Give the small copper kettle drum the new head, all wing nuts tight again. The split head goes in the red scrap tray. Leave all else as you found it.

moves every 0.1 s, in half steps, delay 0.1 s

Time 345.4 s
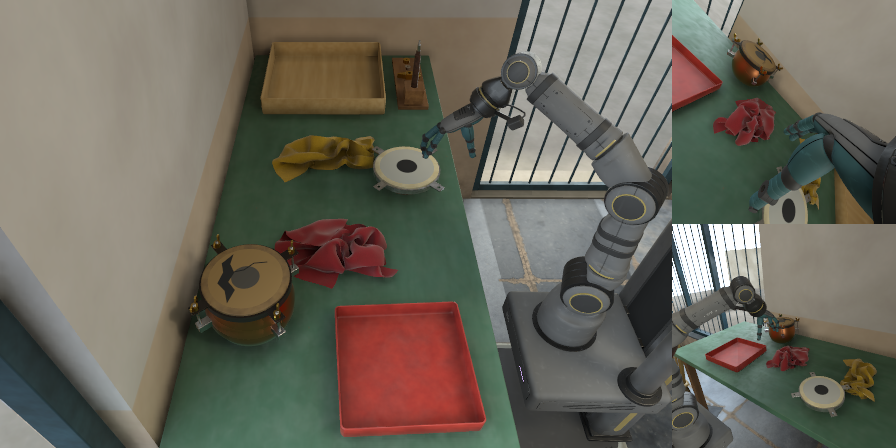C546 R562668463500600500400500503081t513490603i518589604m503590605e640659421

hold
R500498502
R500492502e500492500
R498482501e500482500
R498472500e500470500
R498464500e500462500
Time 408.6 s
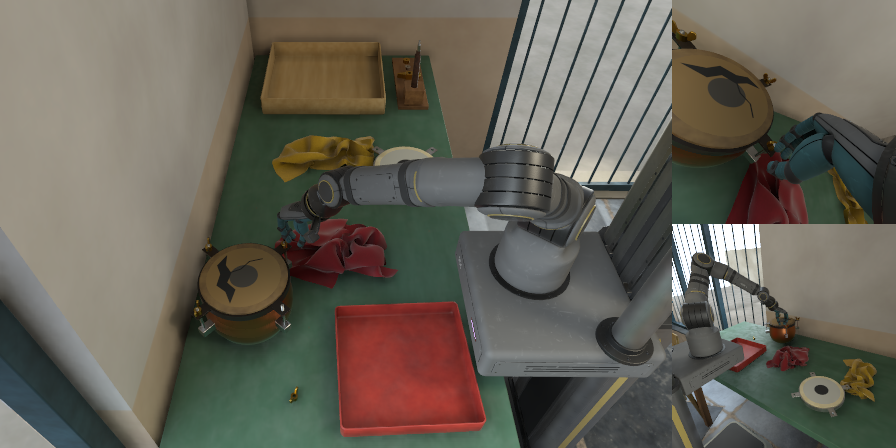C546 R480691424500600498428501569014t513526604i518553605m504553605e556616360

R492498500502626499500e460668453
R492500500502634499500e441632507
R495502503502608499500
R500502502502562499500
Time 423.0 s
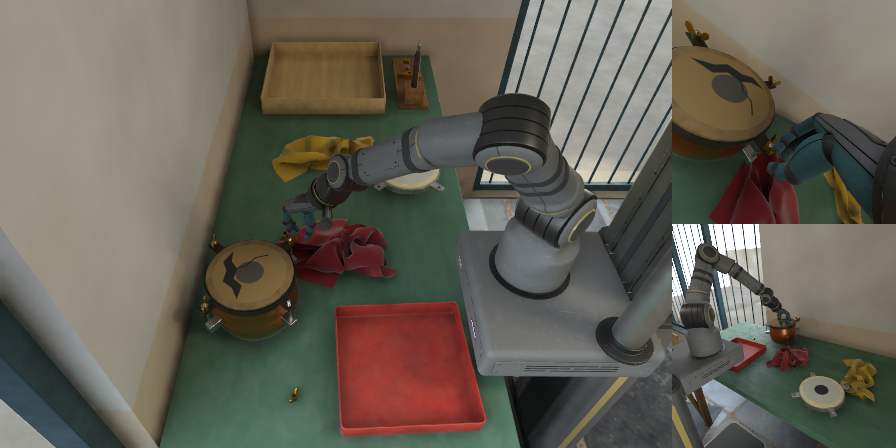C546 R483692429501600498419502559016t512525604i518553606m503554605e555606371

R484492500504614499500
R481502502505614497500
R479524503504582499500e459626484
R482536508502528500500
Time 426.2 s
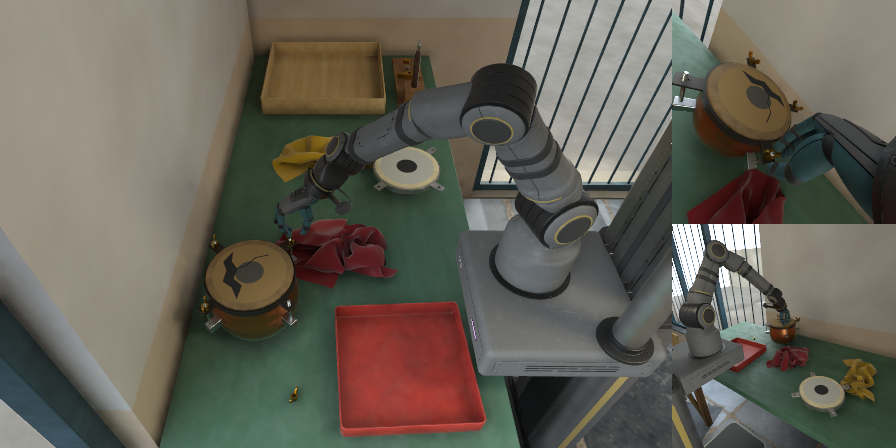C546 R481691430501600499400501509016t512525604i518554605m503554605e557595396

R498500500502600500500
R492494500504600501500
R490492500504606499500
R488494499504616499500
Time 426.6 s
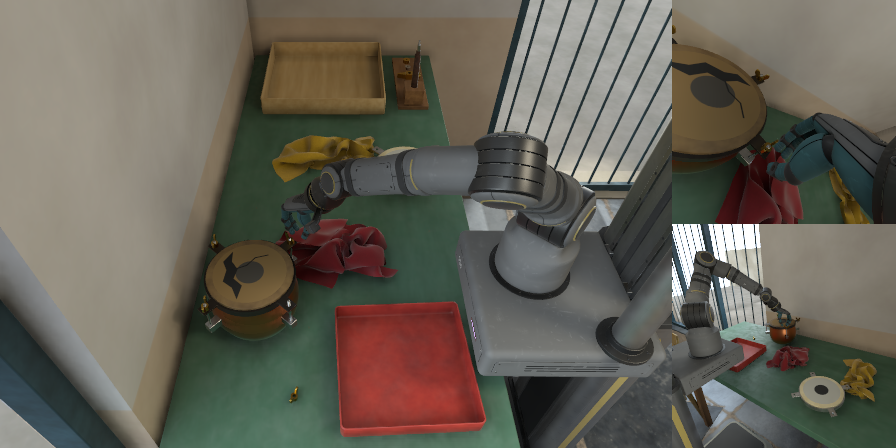C546 R482691430500600498432502573016t512525604i518554605m503554605e554615363

R486498499503630497500
R484500500502640499500
R483502504502644499500e419598565
R488516505502610499500
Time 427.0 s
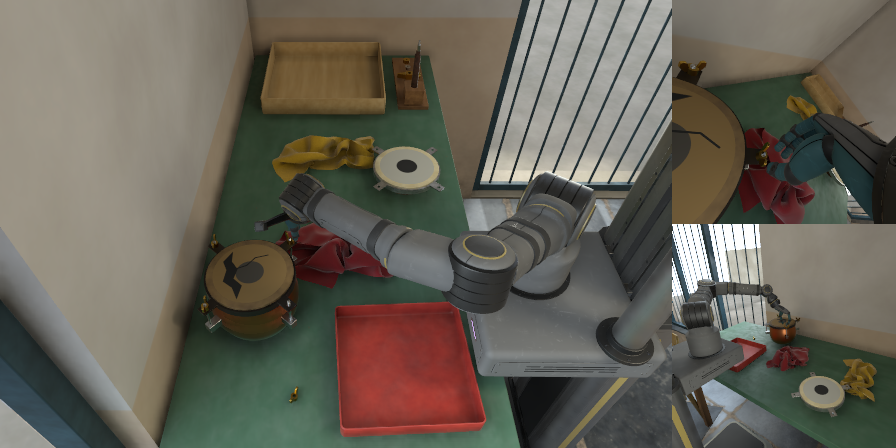C546 R479691429499600499504501600016t512525604i518554605m503554605e544640361

R495532505501562496500
R500534502
R502520500
hold
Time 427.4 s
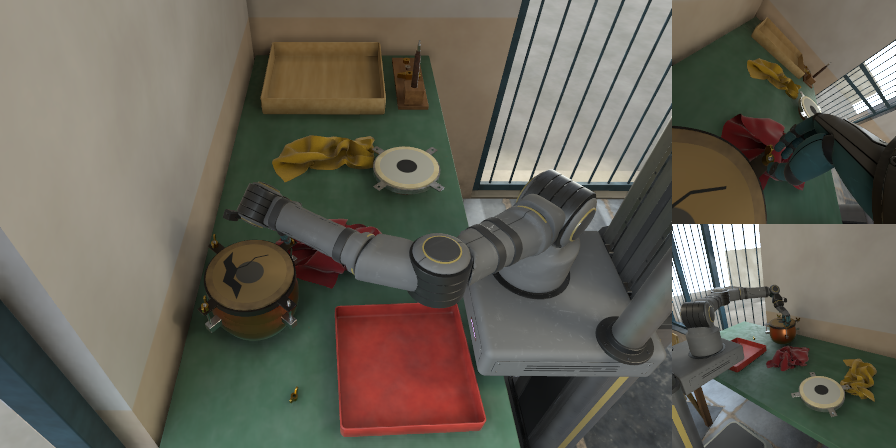C546 R478695429501600500541500591016t512525604i518554605m503554605e538645367

hold
hold
R498500501500450502500
R497500503500402502500
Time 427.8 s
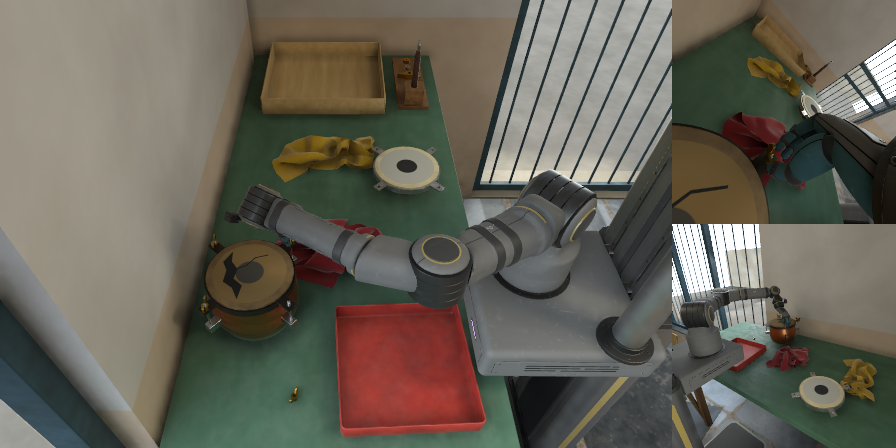C546 R478696430500600499535501594016t512525604i518554605m503554605e539645366

R500500502500364502500e565436433
R501498504502360500500
R499498504504370501500
R499500504502384500500
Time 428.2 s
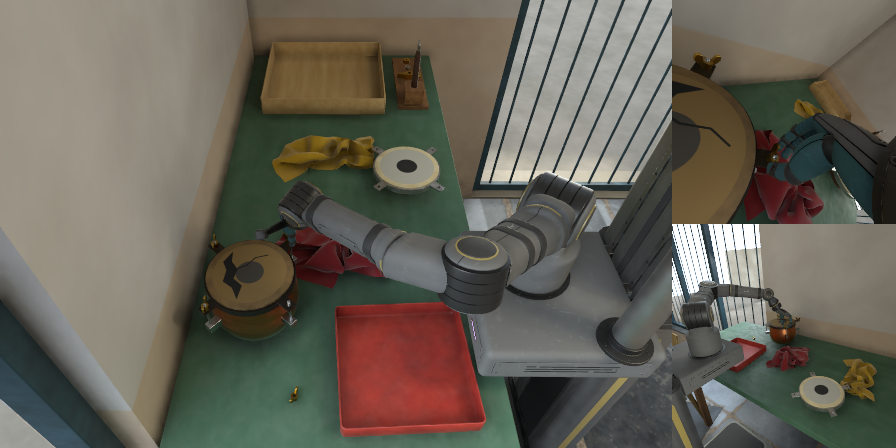C546 R477696430500600499464502593017t513525604i517555605m503554605e547635358

R501502504502394500500i500498500
R501502504500402500500e516342666
R500496502501406502500
R498492501500406502500i501498500e516428650
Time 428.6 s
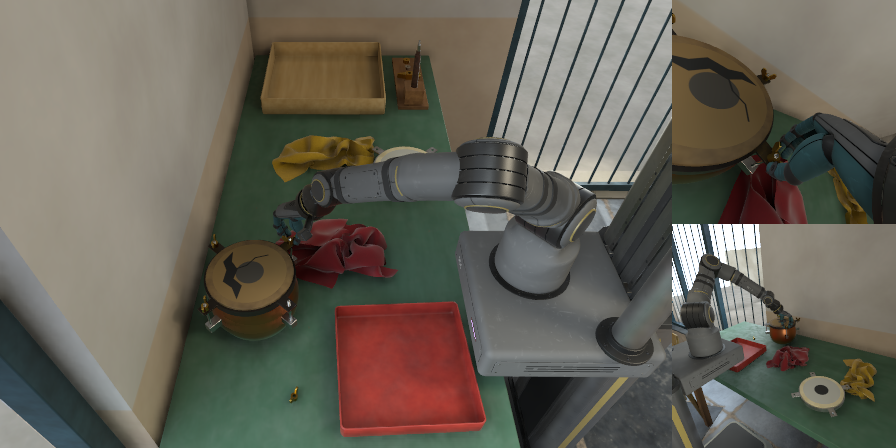C546 R478697430501600499412501548017t513525604i517555606m503554605e552602384

R494490501500390502500
R492494500500372502500
R494496501500360502500t499501500i500497499
R498500500500356502500t500501500
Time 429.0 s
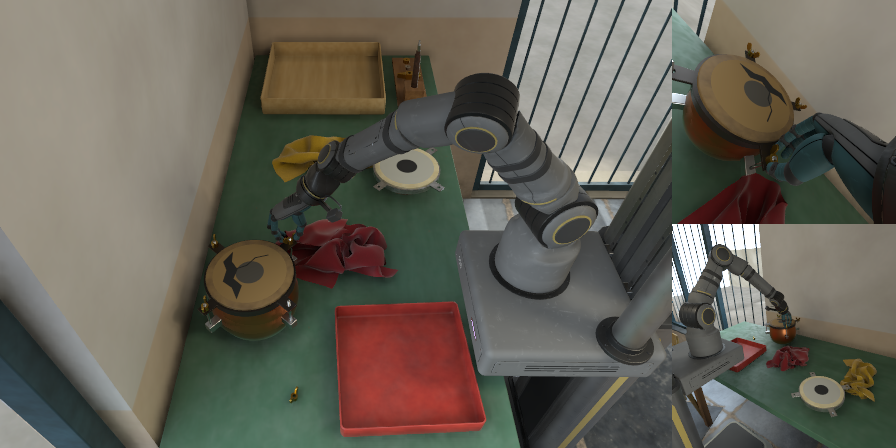C546 R476695430500600500403500477017t513524604i518553606m503554605e549600401

R500500500500356500500e441566560
R500502500500354498500
R500502500500354498500t499503500
R502500500499364498500t498504500
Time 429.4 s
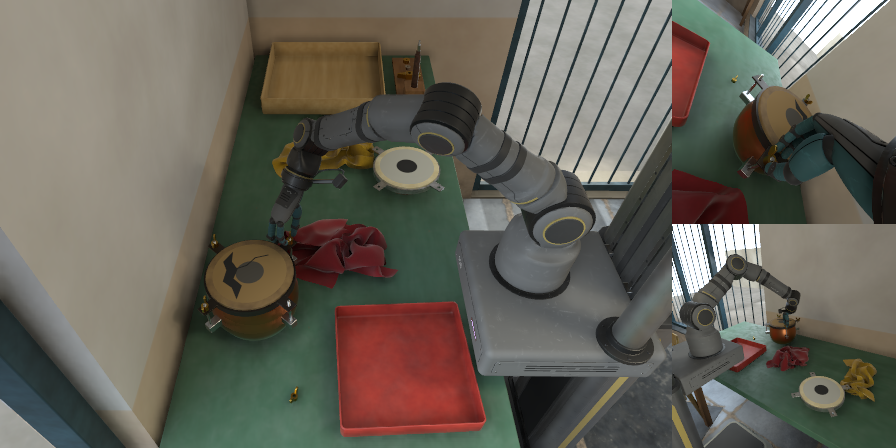C546 R476695429499600501456500410017t515523605i518552605m503554605e540612411

R504492501499406498500i500501500
R502482500500460498500t496503499
R502476500500534498500t496503499e513468480
R501476502500592498500e536428459
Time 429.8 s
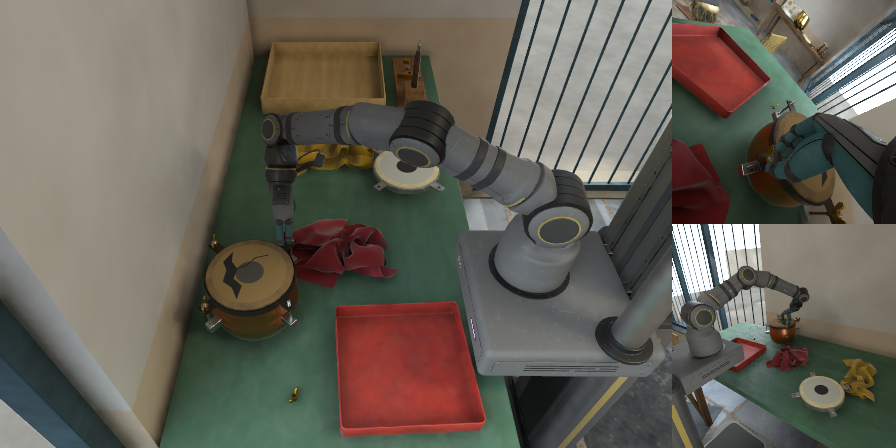C546 R476693430499600500489500401015t513526605i518553605m503554605e537618415

R506484501500630498500
R512492501500642500500t501499500
R516496500500644500500
R518500500500644500500t502498500e574428439
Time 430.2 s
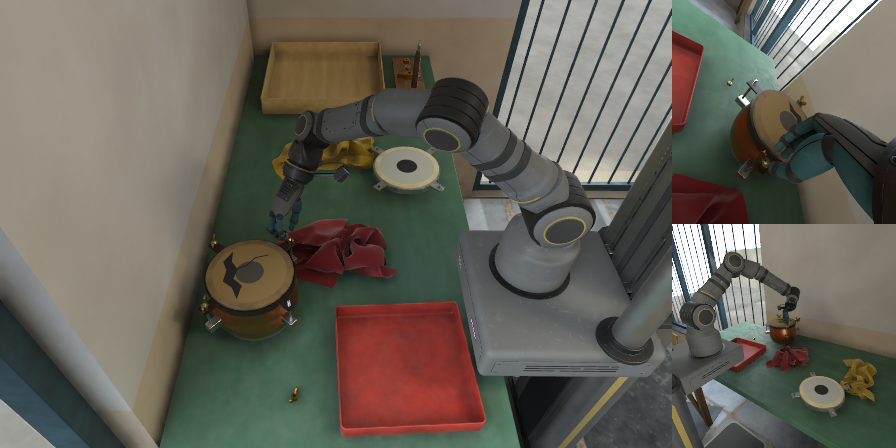C546 R477691429500600500419500441015t512526604i518553605m503554605e547602405

R516500502500642498500e566446438
R514502501500640498500e550468428
R510502500500626498500e526496409
R506504499502612499500e500534370
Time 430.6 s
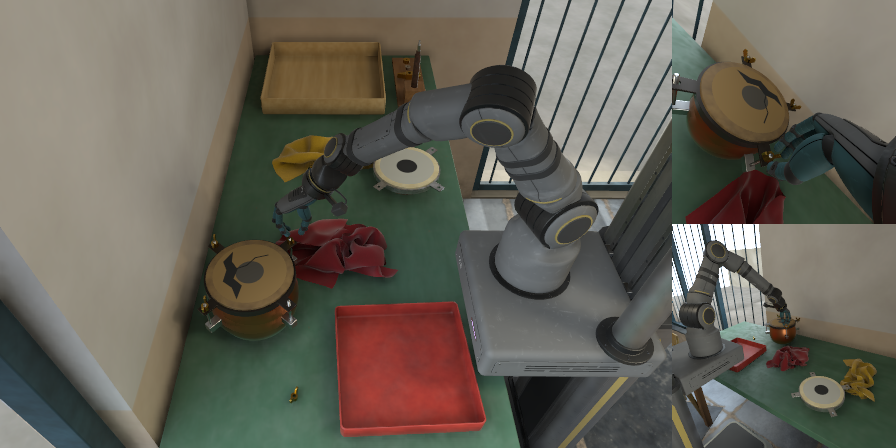C546 R480691430501600498403501522016t513525604i518553605m503554605e557595393

R500502500502600500500
R494496501504602501500
R492492500504608501500
R490492498504618499500
